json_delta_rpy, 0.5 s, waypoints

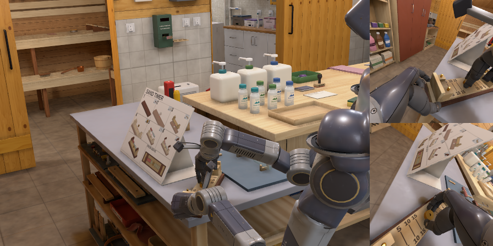R 597 -198 849, 0 0 -100, 62 -79 0, 25, tips 15 26 124, 24 66 125, 6 67 125, -10 43 55, -22 42 51. L 572 -71 827, 15 -75 -64, -98 -20 0, 35, tips 15 -12 124, 15 -79 125, 6 -45 63, -10 -43 56, -22 -42 51. Base. Camera -52 979 1494, 49 -82 -31, -86 -50 -5

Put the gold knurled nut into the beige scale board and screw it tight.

{"right": {"position": {"x": -0.5, "y": -0.2, "z": -0.9}, "rotation": {"roll": 0.3, "pitch": 0.0, "yaw": 62.0}, "grip": 0.29, "thumb": {"thumb_x": 0.0, "thumb_y": -0.4, "thumb_z": 0.0}, "index": {"index_x": 0.0, "index_y": 1.9, "index_z": 0.0}, "middle": {"middle_x": 0.0, "middle_y": 0.3, "middle_z": 0.0}, "ring": {"ring_x": 0.1, "ring_y": -4.1, "ring_z": 7.4}, "little": {"little_x": 1.0, "little_y": -2.1, "little_z": 7.6}}, "left": {"position": {"x": 0.1, "y": -0.5, "z": -0.7}, "rotation": {"roll": 0.1, "pitch": 0.0, "yaw": 0.1}, "grip": 0.21, "thumb": {"thumb_x": 0.6, "thumb_y": -22.0, "thumb_z": -3.0}, "index": {"index_x": 2.2, "index_y": 20.5, "index_z": -3.1}, "middle": {"middle_x": 0.0, "middle_y": 0.4, "middle_z": 0.2}, "ring": {"ring_x": -0.4, "ring_y": 0.5, "ring_z": -0.2}, "little": {"little_x": 0.5, "little_y": 0.4, "little_z": 0.3}}}
